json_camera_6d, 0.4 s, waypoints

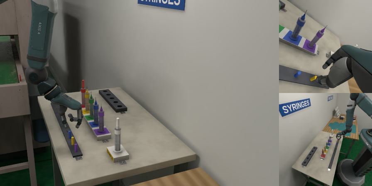R -261 124 1108, -3 94 35, 100 2 5, 13, tips 15 27 125, 15 67 125, 6 44 74. Base. Camera 597, 3 -94 -34
{"arm": {"position": [-0.261, 0.124, 1.108], "rotation": [-0.045, -0.348, 0.936, 0.998, 0.017, 0.054], "gripper": 0.013, "thumb": [0.015, 0.027, 0.125], "index": [0.015, 0.067, 0.125], "middle": [0.006, 0.044, 0.074]}, "base": [0.000, 0.000, 0.000]}

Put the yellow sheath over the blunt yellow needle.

{"arm": {"position": [-0.262, 0.155, 1.111], "rotation": [-0.029, -0.342, 0.939, 0.999, 0.021, 0.039], "gripper": 0.013, "thumb": [0.015, 0.027, 0.125], "index": [0.015, 0.066, 0.126], "middle": [0.006, 0.044, 0.074]}, "base": [0.000, 0.000, 0.000]}
